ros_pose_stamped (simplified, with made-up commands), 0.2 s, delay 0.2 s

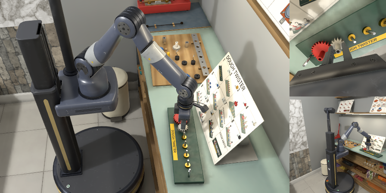R 455 -289 64, 0 0 -100, -27 -96 0, 26. Base. Camera 192 -1176 1162, 7 70 -71, 99 -12 -2
pose: {position: {x: 0.4547, y: -0.2888, z: 0.0640}, orientation: {x: 0.991, y: -0.137, z: 0.001, w: 0.002}}
gripper: {position: 0.0263}
base: {forward: 0.0000, left: 0.0000, turn_left: 0.000}

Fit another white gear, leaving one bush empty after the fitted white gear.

pose: {position: {x: 0.4589, y: -0.2567, z: 0.1238}, orientation: {x: 0.991, y: -0.135, z: 0.002, w: 0.002}}
base: {forward: 0.0000, left: 0.0001, turn_left: 0.000}
